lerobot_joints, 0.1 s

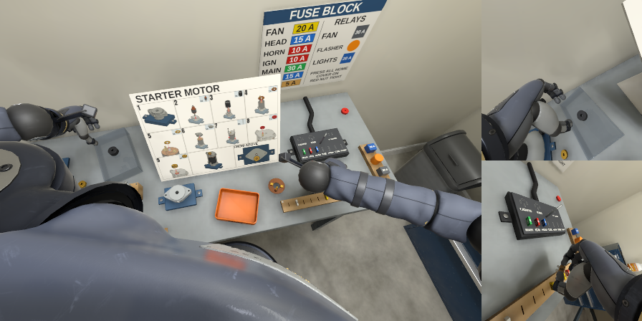R joints 56 26 -101 104 18 -99 103, 449 -127 61, -4 -27 -96, 95 -32 5, 7, tips 18 31 107, 18 61 108, 7 44 68, -10 41 61, -21 40 55. L joints 71 115 -113 120 25 -37 87, 278 573 160, 0 0 -100, -75 -66 0, 44, tips 15 -17 124, 23 -77 125, 6 -76 125, -10 -40 66, -21 -39 60. Torso joints 857. Base. Head 23 63. Camera 108 25 709, 42 18 -89, 39 -92 0
{"right_j1.pos": 55.7, "right_j2.pos": 25.6, "right_j3.pos": -101.4, "right_j4.pos": 104.0, "right_j5.pos": 17.7, "right_j6.pos": -99.4, "right_j7.pos": 102.8, "right_grip.pos": 7, "right_thumb_x.pos": 18.2, "right_thumb_y.pos": 30.7, "right_thumb_z.pos": 106.6, "right_index_x.pos": 18.0, "right_index_y.pos": 60.5, "right_index_z.pos": 107.8, "right_middle_x.pos": 6.5, "right_middle_y.pos": 44.1, "right_middle_z.pos": 67.6, "right_ring_x.pos": -9.7, "right_ring_y.pos": 40.9, "right_ring_z.pos": 60.7, "right_little_x.pos": -21.4, "right_little_y.pos": 40.5, "right_little_z.pos": 54.7, "left_j1.pos": 70.8, "left_j2.pos": 115.4, "left_j3.pos": -112.6, "left_j4.pos": 120.4, "left_j5.pos": 24.9, "left_j6.pos": -36.8, "left_j7.pos": 87.4, "left_grip.pos": 46, "left_thumb_x.pos": 14.7, "left_thumb_y.pos": -17.2, "left_thumb_z.pos": 124.0, "left_index_x.pos": 23.5, "left_index_y.pos": -76.6, "left_index_z.pos": 125.2, "left_middle_x.pos": 5.8, "left_middle_y.pos": -76.1, "left_middle_z.pos": 124.9, "left_ring_x.pos": -9.8, "left_ring_y.pos": -40.4, "left_ring_z.pos": 66.1, "left_little_x.pos": -21.3, "left_little_y.pos": -39.2, "left_little_z.pos": 59.8, "t1.pos": 857.5, "forward.pos": 0.0, "left.pos": 0.0, "turn_left.pos": 0.0, "pan.pos": 22.8, "tilt.pos": 63.0}

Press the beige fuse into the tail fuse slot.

{"right_j1.pos": 57.7, "right_j2.pos": 23.8, "right_j3.pos": -106.6, "right_j4.pos": 104.6, "right_j5.pos": 16.1, "right_j6.pos": -100.5, "right_j7.pos": 98.5, "right_grip.pos": 5, "right_thumb_x.pos": 17.9, "right_thumb_y.pos": 31.2, "right_thumb_z.pos": 105.2, "right_index_x.pos": 18.3, "right_index_y.pos": 58.3, "right_index_z.pos": 106.8, "right_middle_x.pos": 6.5, "right_middle_y.pos": 44.1, "right_middle_z.pos": 67.5, "right_ring_x.pos": -9.8, "right_ring_y.pos": 40.2, "right_ring_z.pos": 61.5, "right_little_x.pos": -21.1, "right_little_y.pos": 40.4, "right_little_z.pos": 54.6, "left_j1.pos": 70.7, "left_j2.pos": 115.5, "left_j3.pos": -112.3, "left_j4.pos": 120.5, "left_j5.pos": 25.1, "left_j6.pos": -36.8, "left_j7.pos": 87.2, "left_grip.pos": 46, "left_thumb_x.pos": 14.5, "left_thumb_y.pos": -17.0, "left_thumb_z.pos": 124.0, "left_index_x.pos": 23.5, "left_index_y.pos": -76.6, "left_index_z.pos": 125.2, "left_middle_x.pos": 5.8, "left_middle_y.pos": -75.3, "left_middle_z.pos": 125.4, "left_ring_x.pos": -9.8, "left_ring_y.pos": -40.4, "left_ring_z.pos": 66.6, "left_little_x.pos": -20.7, "left_little_y.pos": -38.7, "left_little_z.pos": 59.8, "t1.pos": 856.5, "forward.pos": 0.1, "left.pos": 0.0, "turn_left.pos": 0.0, "pan.pos": 22.7, "tilt.pos": 62.9}
